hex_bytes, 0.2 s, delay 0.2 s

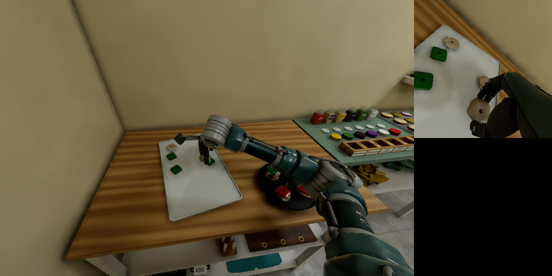R -9 440 450, 0 100 0, -19 0 98, 39, tips 15 19 124, 23 72 125, 6 74 125, -10 40 59, -22 40 54. Base. Head -14 37. Camera 1374, 0 61 79, 100 0 0

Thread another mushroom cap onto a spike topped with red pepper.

6086E679181080E81FBF68008008008008008008008008008008008007FD80C7F9800800800800800
